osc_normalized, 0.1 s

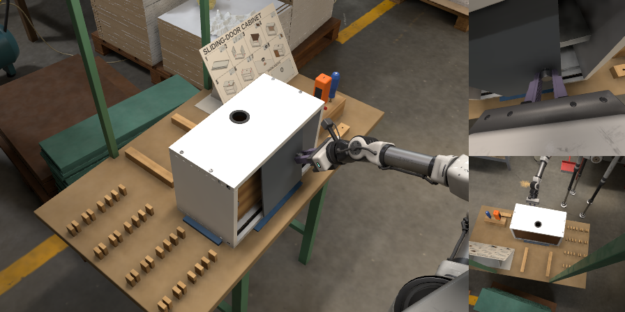R 862 -249 146, 71 29 -65, 38 -93 0, 21. Base. Camera 151 369 1114, 60 -33 -72, -48 -88 1

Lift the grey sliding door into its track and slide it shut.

[0.011, 0.006, -0.013, 0.007, -0.031, -0.007, 1.00, 0.000, 0.000, 0.000]
